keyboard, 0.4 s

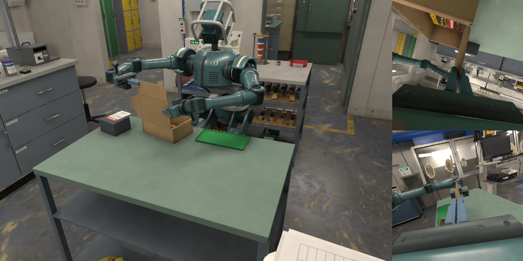R -288 432 1364, 77 -1 -63, -63 1 -77, 2. L -154 537 1265, -71 35 61, -63 7 -78, 7. Base. Camera 706, -1 45 89, 100 3 0

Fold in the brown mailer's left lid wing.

R> x2 L> a2 w1 x7
